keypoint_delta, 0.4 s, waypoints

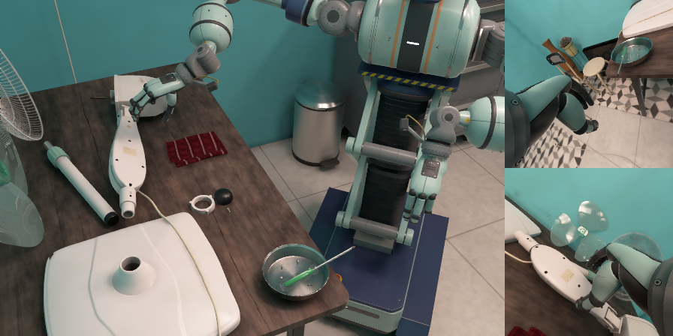R -283 826 1213, -40 91 -10, -81 -41 -41, 72, tips 15 3 124, 23 91 125, 6 91 126, -10 41 66. L 366 859 878, 0 100 1, 37 0 93, 31, tips 15 -23 124, 24 -70 125, 7 -70 125, -10 -40 66. Camera 982, 0 64 77, 100 0 0

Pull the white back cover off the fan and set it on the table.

R452521563494502491476486535t500500500i500500500m500500500r500500499 L500500500501500504498500495t500500500i500500500m500500500r500500500
